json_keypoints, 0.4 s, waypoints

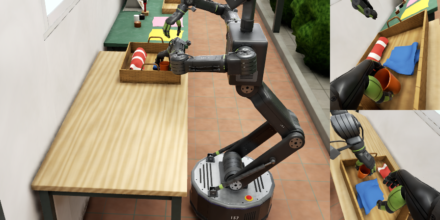R 398 -387 222, -1 0 -100, 84 54 -1, 50, tips 15 14 124, 21 79 125, 4 79 125, -13 80 122, -28 82 109. L 436 -249 71, 6 -8 -100, -70 71 -10, 57, tips 14 -12 124, 21 -83 126, 4 -84 126, -12 -79 122, -28 -90 109. Base. Camera 333 1930 1061, 4 -86 -51, -100 -5 1
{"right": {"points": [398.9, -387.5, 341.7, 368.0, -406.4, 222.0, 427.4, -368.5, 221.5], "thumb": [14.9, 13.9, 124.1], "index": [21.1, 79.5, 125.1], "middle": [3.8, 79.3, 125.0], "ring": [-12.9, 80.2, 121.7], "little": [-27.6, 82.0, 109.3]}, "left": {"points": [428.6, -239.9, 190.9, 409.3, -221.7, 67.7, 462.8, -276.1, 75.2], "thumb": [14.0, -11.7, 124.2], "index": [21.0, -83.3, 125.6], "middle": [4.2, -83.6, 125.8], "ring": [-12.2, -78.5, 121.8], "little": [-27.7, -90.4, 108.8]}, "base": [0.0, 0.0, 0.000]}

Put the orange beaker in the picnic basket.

{"right": {"points": [399.4, -388.3, 341.6, 368.0, -406.6, 221.8, 427.8, -368.5, 221.3], "thumb": [14.5, 13.9, 124.4], "index": [21.2, 79.6, 125.1], "middle": [3.8, 79.8, 124.6], "ring": [-12.8, 80.3, 121.7]}, "left": {"points": [429.7, -240.0, 190.0, 403.9, -215.3, 66.2, 469.6, -282.0, 74.9], "thumb": [14.1, 1.0, 124.2], "index": [21.0, -95.3, 125.5], "middle": [4.3, -95.5, 125.8], "ring": [-12.2, -90.7, 121.8], "little": [-28.1, -99.7, 104.7]}, "base": [0.0, -0.4, 0.000]}
